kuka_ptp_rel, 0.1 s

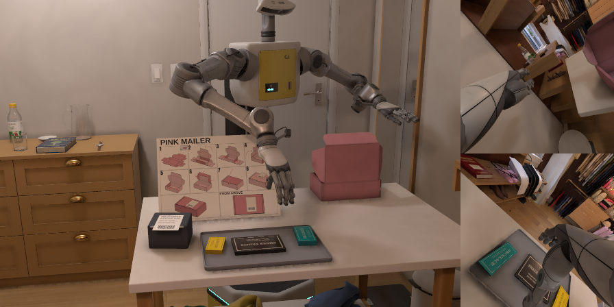R joints 56 74 -79 91 47 -45 73, 710 -498 152, -1 1 -100, 95 -32 -1, 104, tips 8 -19 128, 25 121 130, 6 122 130, -11 122 126. L joints -8 70 -25 138 -1 -47 67, 497 338 193, 37 -5 -93, -92 13 -38, 40, tips 30 -104 101, 29 -155 104, 4 -165 111, -19 -156 105. Torso joints 802. Base. Camera 1749 -1401 633, -79 55 -25, 58 82 -2

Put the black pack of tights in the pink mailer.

R: PTP_REL {A1 -0.88, A2 -0.92, A3 -0.54, A4 -3.24, A5 -0.07, A6 1.48, A7 0.64}
L: PTP_REL {A1 -0.06, A2 -0.17, A3 -0.08, A4 -0.14, A5 -0.18, A6 0.11, A7 -0.04}
L: GRIP(39.5)
SET_torso({t1 1.4})
